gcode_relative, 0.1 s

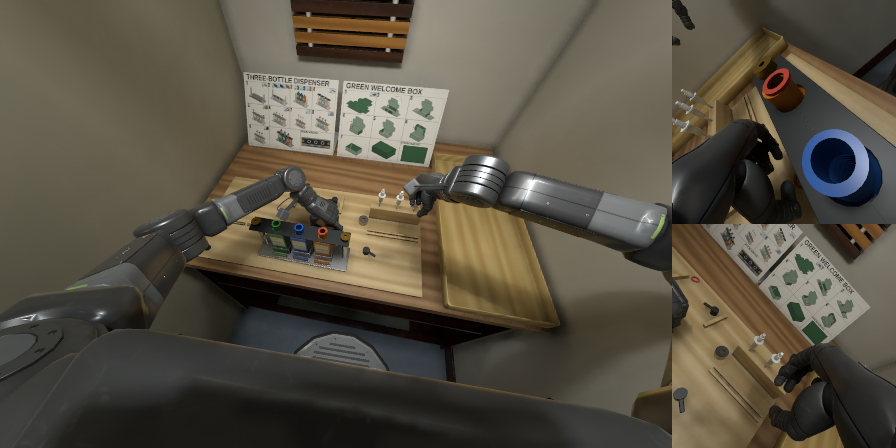R 466 -149 227, 0 0 -100, 98 20 0, 24, tips 14 28 124, 24 66 125, 6 67 125, -10 41 66, -22 39 59. L 469 104 52, 0 0 -100, 13 99 0, 16, tips 17 -25 106, 17 -69 107, 6 -44 74, -10 -40 66, -21 -39 59. Base. Camera 66 10 689, 56 8 -82, 15 -99 0

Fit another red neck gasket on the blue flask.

T1 G91 G1 X0.0 Y0.0 Z0.0 A0.0 B0.0 C0.0 S24.1
T2 G91 G1 X0.2 Y0.2 Z-3.0 A0.0 B0.0 C-0.2 S16.3
